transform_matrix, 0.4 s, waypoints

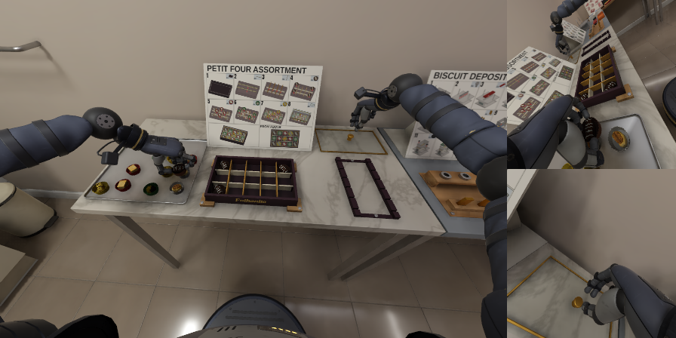R 741 -377 77, 1 0 -100, 100 -3 1, 14, tips 15 32 124, 24 62 125, 7 61 125, -10 40 66, -21 39 59. L 495 252 59, 2 -5 -100, -33 94 -6, 24, tips 17 -20 106, 16 -73 107, 6 -44 65, -10 -42 57, -22 -41 52. Base. Head 2 48. Camera 129 3 486, 67 3 -74, 4 -100 0
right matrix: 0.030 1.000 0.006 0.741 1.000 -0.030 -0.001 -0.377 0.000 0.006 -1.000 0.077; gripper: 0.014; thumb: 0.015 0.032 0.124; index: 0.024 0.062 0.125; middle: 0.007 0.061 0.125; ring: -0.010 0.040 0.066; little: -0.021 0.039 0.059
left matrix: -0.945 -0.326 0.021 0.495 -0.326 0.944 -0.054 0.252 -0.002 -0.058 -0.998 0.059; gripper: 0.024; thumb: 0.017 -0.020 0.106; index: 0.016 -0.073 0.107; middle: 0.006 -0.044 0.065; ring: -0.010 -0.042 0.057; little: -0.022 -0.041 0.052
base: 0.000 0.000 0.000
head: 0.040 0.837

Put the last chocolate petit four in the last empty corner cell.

right matrix: 0.030 1.000 0.006 0.741 1.000 -0.030 0.000 -0.377 0.000 0.006 -1.000 0.077; index: 0.024 0.062 0.126
left matrix: -0.992 0.127 -0.008 0.474 0.127 0.986 -0.107 0.105 -0.006 -0.107 -0.994 0.060; gripper: 0.009; thumb: 0.017 -0.023 0.105; index: 0.018 -0.070 0.106; ring: -0.011 -0.042 0.057; little: -0.021 -0.041 0.052
